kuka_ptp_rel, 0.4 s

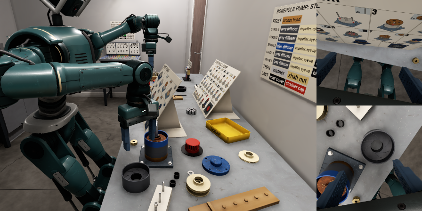R joints 94 76 -97 117 -91 87 -89, 383 -346 143, 0 0 -100, -77 -64 0, 80. L joints 116 33 -98 107 -67 90 -108, 404 101 280, 0 0 -100, 0 -100 0, 110. Torso joints 409. Base. Camera 433 -846 457, 1 93 -37, 100 0 1

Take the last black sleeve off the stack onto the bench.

R: PTP_REL {A1 5.60, A2 -11.59, A3 1.26, A4 -3.45, A5 5.93, A6 4.45, A7 17.14}
R: GRIP(28.2)
L: PTP_REL {A1 -0.16, A2 0.01, A3 -0.11, A4 0.20, A5 -0.20, A6 -0.21, A7 0.14}
SET_torso({t1 2.1})
